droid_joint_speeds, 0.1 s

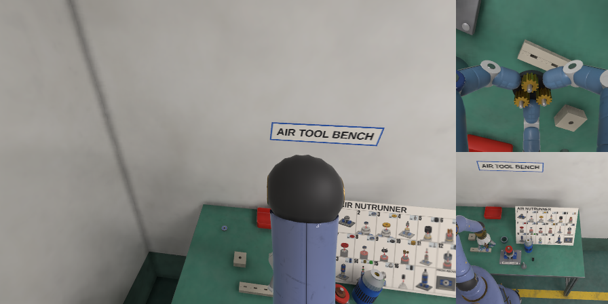R joints 6 19 -24 137 16 27 -104, 330 -143 84, -1 0 -100, 48 88 0, 27, tips 0 -21 131, 18 10 131, -19 11 131. Torso joints 540. Base. Camera 27 125 789, 83 -25 -50, -28 -96 0

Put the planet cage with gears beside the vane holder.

[0.23, 0.19, 0.23, 0.01, 0.16, -0.21, -0.34, 0.92, 0.000, 0.000, 0.000, 0.000, 0.000, 0.000, 0.000, 0.000, 0.000, 0.001, 0.000, 0.000, 0.00]
